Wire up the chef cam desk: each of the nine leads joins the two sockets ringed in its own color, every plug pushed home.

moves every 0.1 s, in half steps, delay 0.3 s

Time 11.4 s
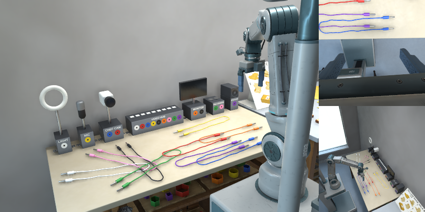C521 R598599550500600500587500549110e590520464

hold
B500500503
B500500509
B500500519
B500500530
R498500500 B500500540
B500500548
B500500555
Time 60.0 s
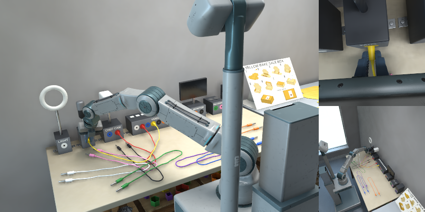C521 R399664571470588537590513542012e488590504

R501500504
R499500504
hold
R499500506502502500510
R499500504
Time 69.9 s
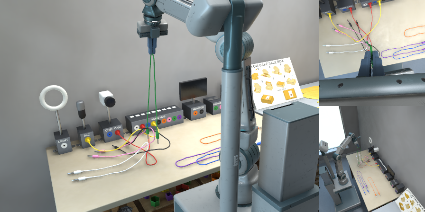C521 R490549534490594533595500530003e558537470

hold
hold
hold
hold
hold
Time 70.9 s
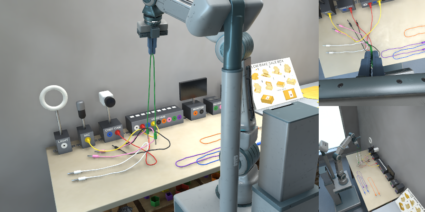C521 R490549534490594533595500530003e558537470

hold
hold
hold
hold
hold
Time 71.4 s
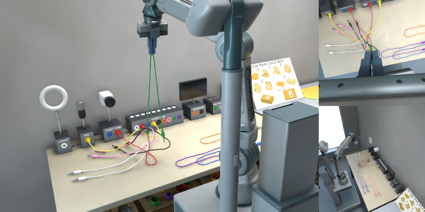C521 R490549534490594533595500530003e558537470

hold
hold
hold
hold
hold
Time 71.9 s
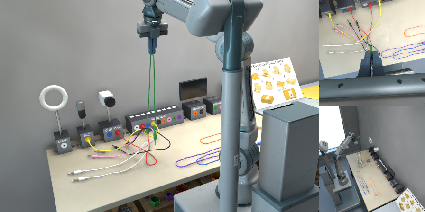C521 R490549534490594533595500530003e558537470

hold
hold
hold
hold
hold
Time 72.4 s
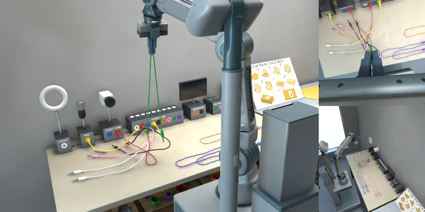C521 R490549534490594533595500530003e558537470

hold
hold
hold
hold
hold
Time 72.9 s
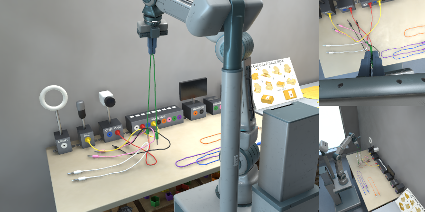C521 R490549534490594533595500530003e558537470

hold
hold
hold
hold
hold
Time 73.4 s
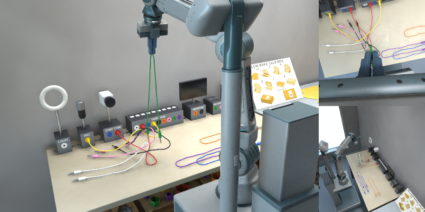C521 R490549534490594533595500530003e558537470

hold
hold
hold
hold
hold
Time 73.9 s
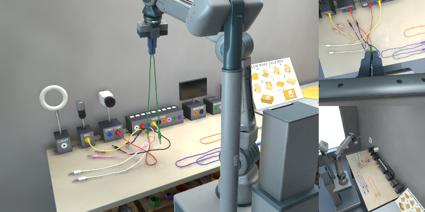C521 R490549534490594533595500530003e558537470

hold
hold
hold
hold
hold
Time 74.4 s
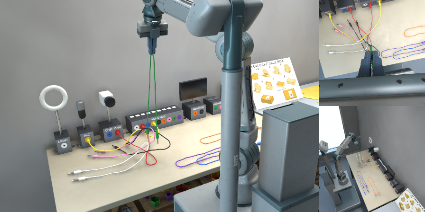C521 R490549534490594533595500530003e558537470

hold
hold
hold
hold
hold
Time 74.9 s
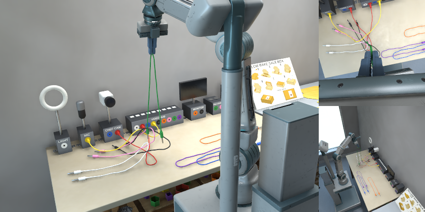C521 R490549534490594533595500530003e558537470

hold
hold
hold
hold
hold
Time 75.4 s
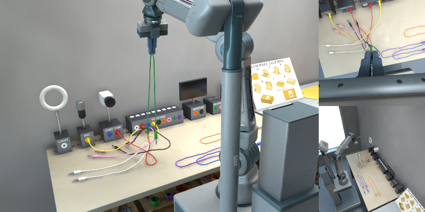C521 R490549534490594533595500530003e558537470

hold
hold
hold
hold
hold
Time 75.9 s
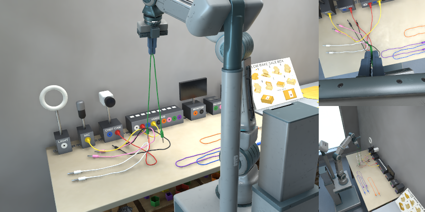C521 R490549534490594533595500530003e558537470

hold
hold
hold
hold
hold
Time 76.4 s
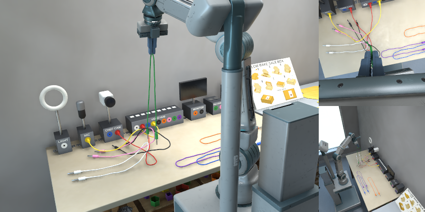C521 R490549534490594533595500530003e558537470

hold
hold
hold
hold
hold
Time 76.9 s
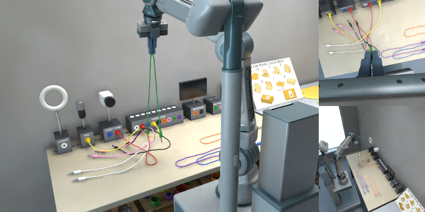C521 R490549534490594533595500530003e558537470

hold
hold
hold
hold
hold
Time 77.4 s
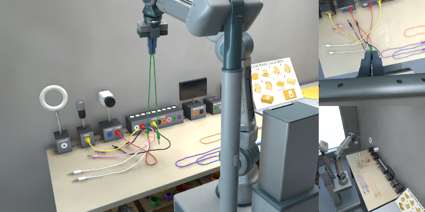C521 R490549534490594533595500530003e558537470

hold
hold
hold
hold
hold
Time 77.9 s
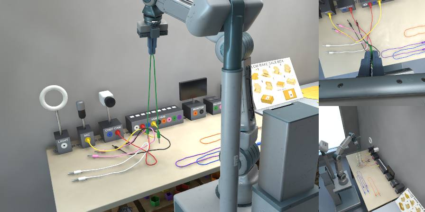C521 R490549534490594533595500530003e558537470

hold
hold
hold
hold
hold
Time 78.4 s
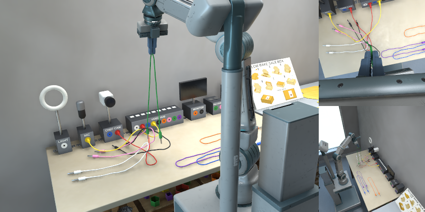C521 R490549534490594533595500530003e558537470

hold
hold
hold
hold
hold
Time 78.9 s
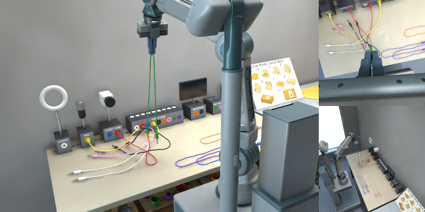C521 R490549534490594533595500530003e558537470

hold
hold
hold
hold
hold
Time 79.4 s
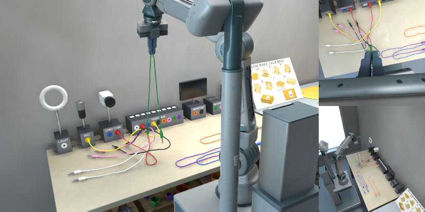C521 R490549534490594533595500530003e558537470

hold
hold
hold
hold
hold
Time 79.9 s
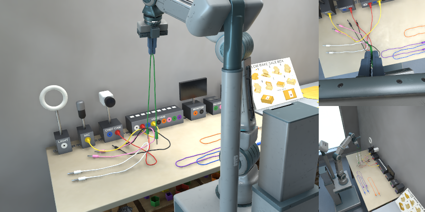C521 R490549534490594533595500530003e558537470

hold
hold
hold
hold
hold
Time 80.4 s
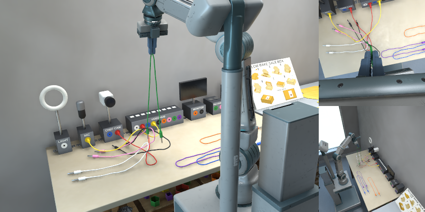C521 R490549534490594533595500530003e558537470

hold
hold
hold
hold
hold
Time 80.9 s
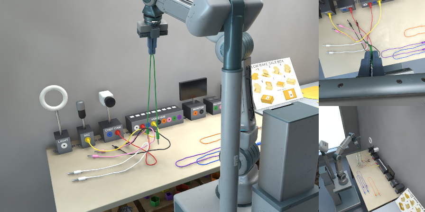C521 R490549534490594533595500530003e558537470

R452498478
R420498463
R472502488500500500500
R567500529
R625496553
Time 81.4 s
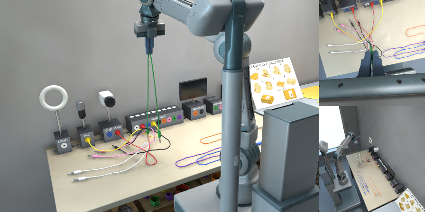C521 R480549529491594533595499530003e553537472

R608498547
R518502510
R433500471
R383502448
R392502451
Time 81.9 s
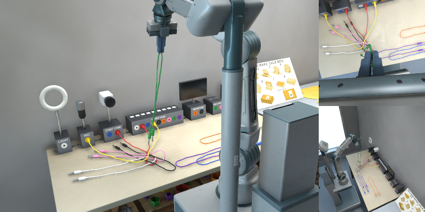C521 R497549536489594532596501529003e562537467

R478498489
R565498531
R601498544
R577500533
R511500505
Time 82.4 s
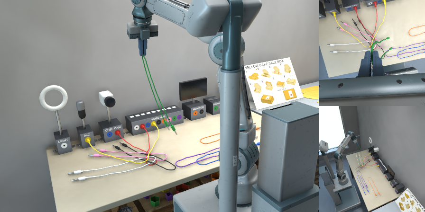C521 R490549534490594533596500530003e557537471

R463500483
R459500484
R483500492
hold
hold
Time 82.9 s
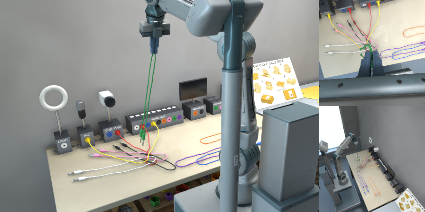C521 R490549534490594533595500530003e559537470

hold
hold
hold
hold
hold
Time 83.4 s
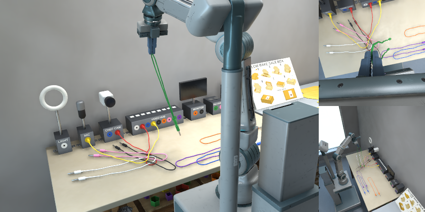C521 R490549534490594533596500530003e558537470

hold
hold
hold
hold
hold
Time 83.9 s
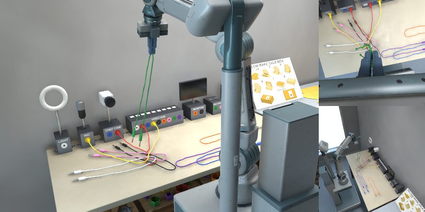C521 R490549534490594533596500530003e558537470

hold
hold
hold
hold
hold
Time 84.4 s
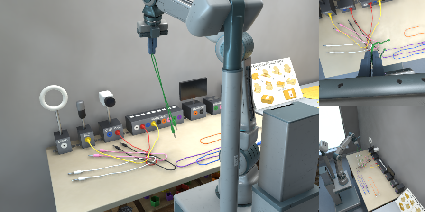C521 R490549534490594533596500530003e558537470

hold
hold
hold
hold
hold
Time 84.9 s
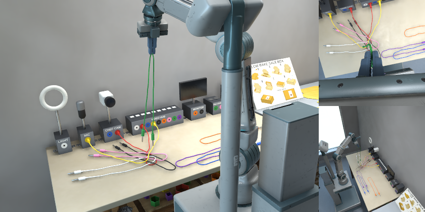C521 R490549534490594533596500530003e558537470

hold
hold
hold
hold
hold
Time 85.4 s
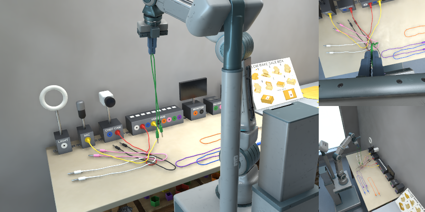C521 R490549534490594533596500530003e558537470

hold
hold
hold
hold
hold
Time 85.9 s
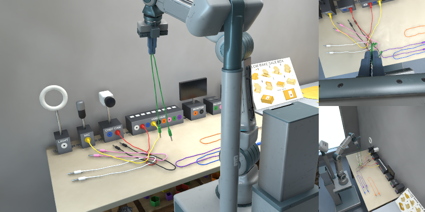C521 R490549534490594533596500530003e558537470

hold
hold
hold
hold
hold
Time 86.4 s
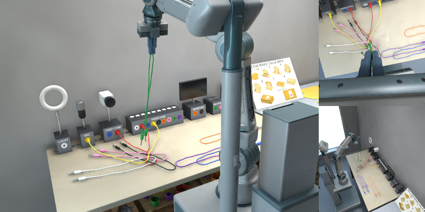C521 R490549534490594533596500530003e558537470

hold
hold
hold
hold
hold
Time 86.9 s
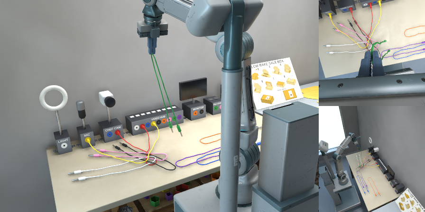C521 R490549534490594533596500530003e558537470

hold
hold
hold
hold
hold
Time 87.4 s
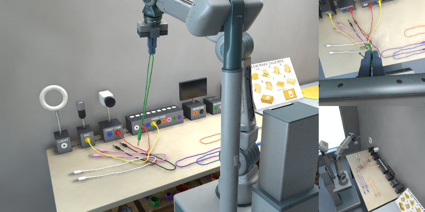C521 R490549534490594533596500530003e558537470

hold
hold
hold
hold
hold
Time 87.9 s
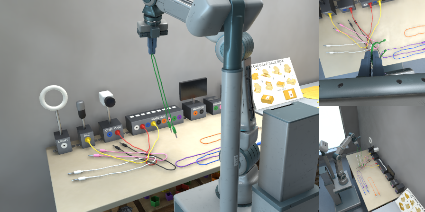C521 R490549534490594533596500530003e558537470

hold
hold
hold
hold
hold
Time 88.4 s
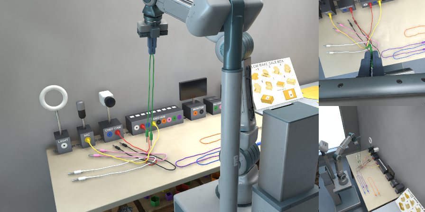C521 R490549534490594533596500530003e558537470

hold
hold
hold
hold
hold
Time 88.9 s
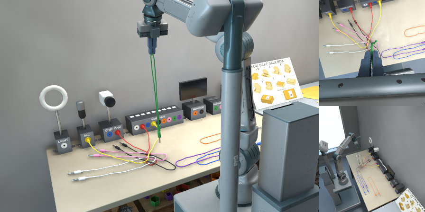C521 R490549534490594533596500530003e558537470

hold
hold
hold
hold
hold
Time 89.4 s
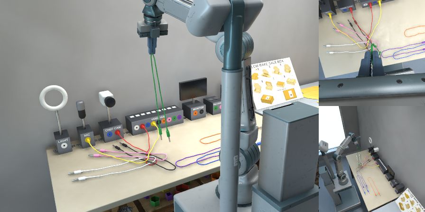C521 R490549534490594533596500530003e558537470

hold
hold
hold
hold
hold
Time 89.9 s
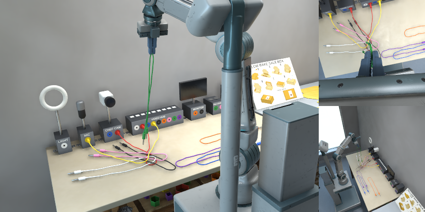C521 R490549534490594533596500530003e558537470

hold
hold
hold
hold
hold
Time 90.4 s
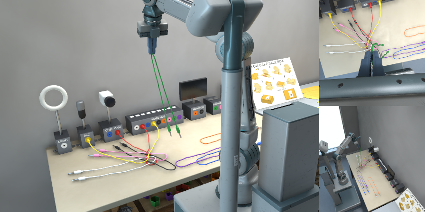C521 R490549534490594533596500530003e558537470

hold
hold
hold
hold
hold
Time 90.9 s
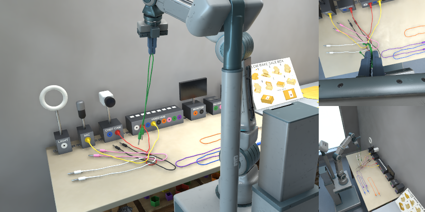C521 R490549534490594533596500530003e558537470

hold
hold
hold
hold
hold
